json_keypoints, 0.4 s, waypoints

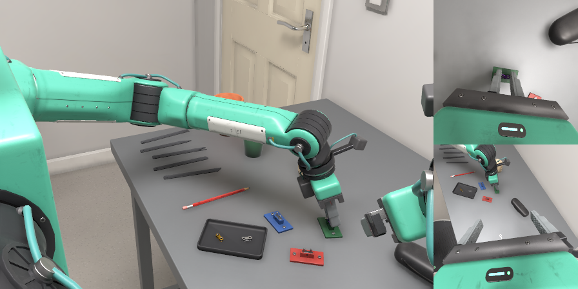R 530 -250 299, 50 57 -66, 87 -37 34, 110. L 696 36 32, 32 -15 -94, -41 -91 0, 20. Camera 115 -510 623, 42 76 -49, 88 -48 1
{"right": {"points": [470.8, -317.5, 378.1, 474.1, -225.6, 277.3, 586.7, -273.5, 321.1]}, "left": {"points": [657.7, 52.9, 144.8, 687.4, 17.5, 32.3, 703.8, 53.6, 32.2]}}

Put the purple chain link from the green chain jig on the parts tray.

{"right": {"points": [470.9, -316.7, 378.2, 474.3, -224.9, 277.2, 586.9, -272.7, 321.3]}, "left": {"points": [658.3, 52.4, 157.0, 691.7, 26.6, 44.3, 699.8, 44.8, 44.3]}}
